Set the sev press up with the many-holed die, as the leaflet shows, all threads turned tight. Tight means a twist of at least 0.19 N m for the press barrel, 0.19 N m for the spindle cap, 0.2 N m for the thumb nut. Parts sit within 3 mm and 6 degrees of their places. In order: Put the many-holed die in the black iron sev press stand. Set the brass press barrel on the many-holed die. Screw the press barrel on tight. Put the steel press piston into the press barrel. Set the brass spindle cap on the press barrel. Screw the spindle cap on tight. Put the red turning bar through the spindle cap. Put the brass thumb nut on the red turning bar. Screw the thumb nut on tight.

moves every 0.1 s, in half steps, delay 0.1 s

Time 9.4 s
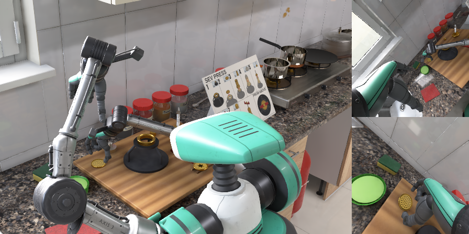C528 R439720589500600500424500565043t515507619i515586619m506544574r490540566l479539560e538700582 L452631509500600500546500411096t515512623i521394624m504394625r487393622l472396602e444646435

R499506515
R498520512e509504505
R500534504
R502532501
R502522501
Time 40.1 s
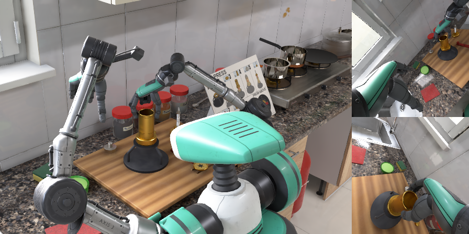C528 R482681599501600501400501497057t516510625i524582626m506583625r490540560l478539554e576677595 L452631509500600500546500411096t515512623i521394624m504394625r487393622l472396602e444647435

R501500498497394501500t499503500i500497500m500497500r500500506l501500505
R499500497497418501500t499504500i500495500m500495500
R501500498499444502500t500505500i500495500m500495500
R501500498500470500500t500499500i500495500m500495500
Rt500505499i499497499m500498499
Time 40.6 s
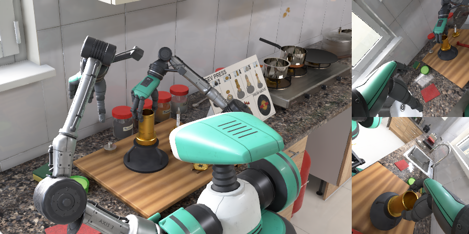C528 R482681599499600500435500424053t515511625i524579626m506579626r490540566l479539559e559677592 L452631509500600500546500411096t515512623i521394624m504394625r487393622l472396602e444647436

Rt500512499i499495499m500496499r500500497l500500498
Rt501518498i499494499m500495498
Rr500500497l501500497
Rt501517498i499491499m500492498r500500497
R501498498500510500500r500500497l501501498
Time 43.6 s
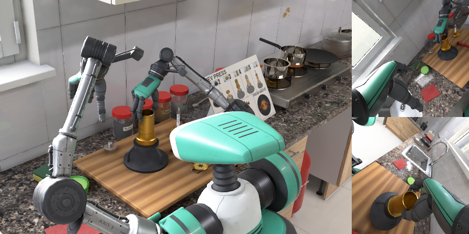C528 R482681598499600500433500426053t515512625i524579625m506580625r490540565l479539558e561677592 L452631509500600500546500411096t515512623i521394624m504394625r487393622l472396602e444647435

R502498501501552498500t500509499i499497500m500497499r500500499l500500499e550500513
R501498503501584498500t501515498i499495499m500493498r500500497l500500497
R499498502500604500500t502516498i499493499m500492498
R500498500500614500500t501516498i499491499m499490498r500500497
R500498500502618501500r500500497l501501498
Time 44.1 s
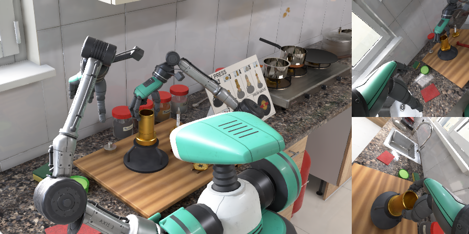C528 R482681599501600500405501468050t515514624i524579625m507580625r490540563l479539557e572677595 L452631509500600500546500411096t515512623i521394624m504394625r487393622l472396602e444647435

R500498500502618501500l501501498e525468495
R500498500502616501500r500500497l501501498
R500498500500612500500r500500497l500500498
R500498500500594500500
R500498500502570501500r500501497l500500498e466470486
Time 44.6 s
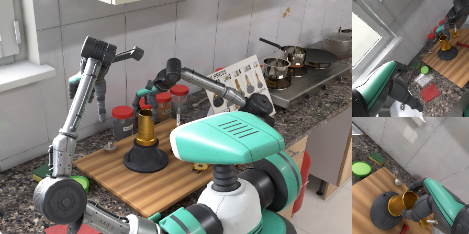C528 R482681599500600499427501568050t515514624i524578625m506579625r490540560l479540554e576670593 L452631509500600500546500411096t515512623i521394624m504394625r487393622l472396602e444647435

Rt501508499i500496499m500495499r500500499l500500499
R500496500501490498500t500501500i500501500m500501500r500500501l500500501
R500498500498448499500t500499500
R503498499498416499500t500499500i500502500m500502500
R503500499500396500500t499499500i500503500m500502500
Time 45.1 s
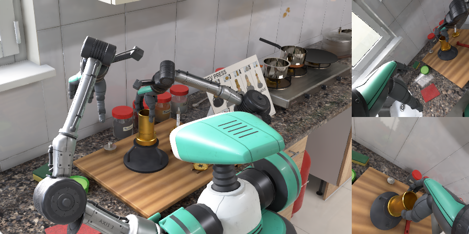C528 R481681599500600500437500578053t516512625i524579625m506580625r490540559l479540553e574668592 L452631509500600500546500411096t515512623i521394624m504394625r487393622l472396602e444647435

R502500501499386502500t499498500m500503500e524536511
R502500501499382502500
R501500498499382502500t500499500i500501500m500501500r500500501
R501502498497384501500i500501500r500500502l500500502
R500500500497388501500l501499502e426502490
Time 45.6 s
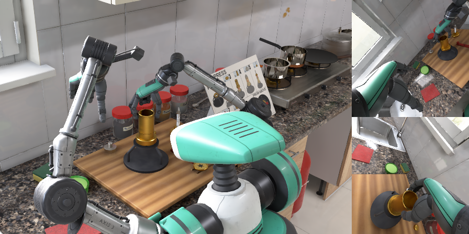C528 R482681599501600501401501486058t515510625i524582625m506583625r490540559l479540554e575676595 L452631509500600500546500411096t515512623i521394624m504394625r487393622l472396602e444647435

R501500498497406501500t500505500i500495500m501495500r500500506l500499506
R501500498499430502500
R501500498t500505500i500495500m501495500
R501500498500510500500t500502500i500499500m500499500
R502498501501552498500t500509499i499497499m500497499r500500499l501500499
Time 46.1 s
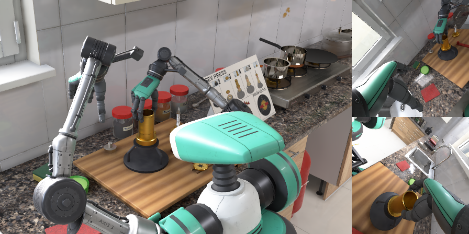C528 R482681598500600500435500424053t515512625i524579625m506579625r490540566l478539560e560676592 L452631509500600500546500411096t515512623i521394624m504394625r487393622l472396602e444647435

R502498501501584498500t501516498i499494499m500495498r500500497l501500497e576502516
R500498500500604500500t502517498i499492499m500493498
R500498500500614500500t502517498i499491500m500491499r500500497l501500497
R497498501502618501500t502516498i499491499r500500497l501500497
R497498501502618501500e523470494
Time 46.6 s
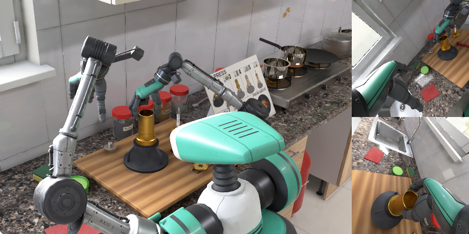C528 R482681598501600500401501490051t515514624i524579625m507580625r490540563l479539557e576676595 L452631509500600500546500411096t515512623i521394624m504394625r487393622l472396602e444647435

R500498500502614501500m499492498r500500497l500500498
R500498500500610500500r500500497l500500498
R500498500500594500500e463460485
R500498500500570500500
Rt501509499i500496500m500496499
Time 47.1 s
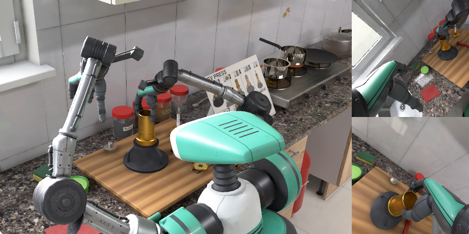C528 R482682599500600500438500579050t515513625i524578625m506579625r491540559l479539553e574667592 L452631509501600500546500411096t515512623i521394624m504394625r487393622l472396602e444647435

R500496500500490500500t500501500i501500500m501500500r500500501l500500501
R500498500500450500500t500499500i500501500m500501500
R501498498500416500500t500499500i500502500m500502500
R501498498500396500500t500498500i500502500m500503500
R500500500500386500500i500502500e519534510
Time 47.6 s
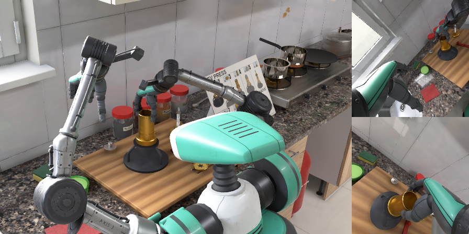C528 R482681599501600500425500566054t516511625i524580625m506580625r491540559l479539554e576670593 L452631509500600500546500411096t515512623i521394624m504394625r487393622l472396602e444647435

R500500500499382502500
R503500499496382503500i500501500r500500502l500500502
R503502499497384501500t499500500
R501500498497388501500t499501500e431502490
R499500497497404501500t499505500i499495500m500495500r499501505l500500504
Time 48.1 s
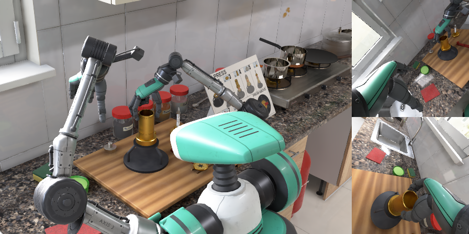C528 R482681599501600501406501466058t516510625i524582625m506582625r491539561l479539555e572677595 L452631509500600500546500411096t515512623i521394624m504394625r487393622l472396602e444647435

R501500498499430502500
R501500498500458500500t500505500i499495500m500495500
R503500499500482500500t500502500i500499500m500499500
Rt500509499i500497500m500497499r500500499l501500499
Rt501515498i500494499m500494498r500500497l501500497
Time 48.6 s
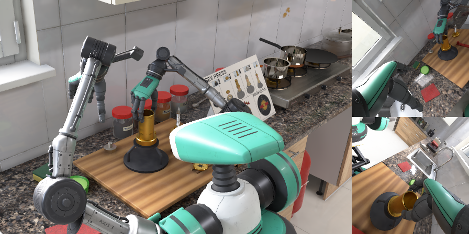C528 R482681598500600500439500421052t515512625i524579625m506579625r490540566l478539559e559675592 L452631509500600500546500411096t515512623i521394624m504394625r487393622l472396602e444647436

Rt501516498i499493499m500492498
R501498498501508498500t501516498i499491499m500490498r500500497
R501498498501520498500t501516498r500500497l501501497
R500498500500538500500
R500498500500558500500r500500497
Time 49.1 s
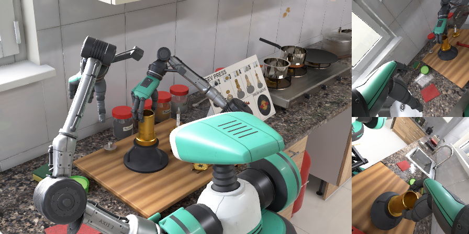C528 R482681598500600500434501425050t514514624i524578625m506579625r490540562l479539556e561676592 L452631509500600500546500411096t515512623i521394624m504394625r487393622l472396602e444647436

R500498500500572500500r500501497l500500498e561502513
R500498500500576500500
R500498500502566501500
R500498500501548503500r500501498l500501498
R500496500499520502500t501508499i499496499m500496499r500500499l500500499
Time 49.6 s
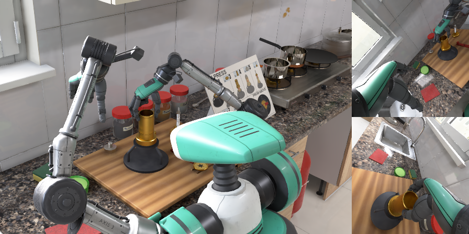C528 R482682598500600500403500476050t515514624i524578625m506579625r490541558l479540553e574677595 L452631509500600500546500411096t515512623i521394624m504394625r487393622l472396602e444646435

R500496500500488500500t500501500i500501500m500501500r500500501l500500501
R500498500500456500500t500499500e479498498
R503498499500430500500t499499500i500502500m500502500r500500501
R501498498500426500500t500507500i500497500m501497500r500499507l500499506
R501500498500442500500t500514498i499493499m500493499r500500504l500500504
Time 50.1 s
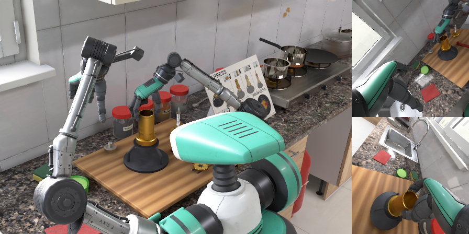C528 R482681599500600500409500457054t515512625i524580625m506581625r490541559l478540553e571677594 L452631509500600500546500411096t515512623i521394624m504394625r487393622l472396602e444647436

R501500498500464500500t501519497i499491499m500491498r500501500l500501500
Rt500518497r500500497l501501498
R500500500500496500500r500500497l501501498
Rr500500497l501501498
Rt499517498
